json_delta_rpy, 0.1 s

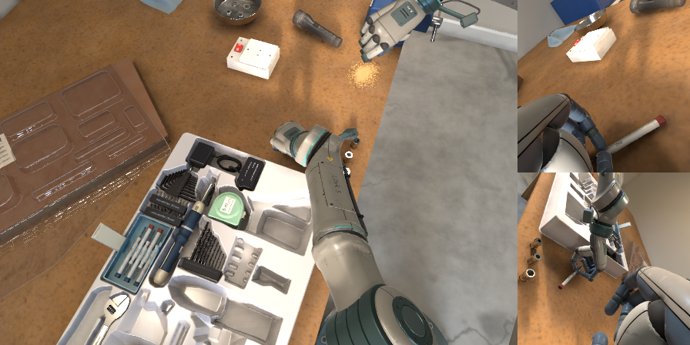R 539 -441 170, 28 -1 -96, 34 94 9, 8, tips 18 29 104, 18 67 105, 7 36 87, -8 31 78, -19 32 71. L 600 -236 10, -5 -12 -99, -90 43 -1, 0, tips 18 -38 104, 19 -54 103, 6 -33 76, -8 -29 69, -17 -31 61. Camera 440 162 738, 25 -36 -90, -84 -54 -2

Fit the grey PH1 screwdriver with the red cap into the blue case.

{"left": {"position": {"x": -0.1, "y": 0.7, "z": 20.4}, "thumb": {"thumb_x": 0.4, "thumb_y": -1.0, "thumb_z": -0.3}, "middle": {"middle_x": 0.0, "middle_y": 0.5, "middle_z": -1.9}, "ring": {"ring_x": 0.0, "ring_y": 0.0, "ring_z": -1.1}, "little": {"little_x": 0.3, "little_y": 0.0, "little_z": -1.7}}}
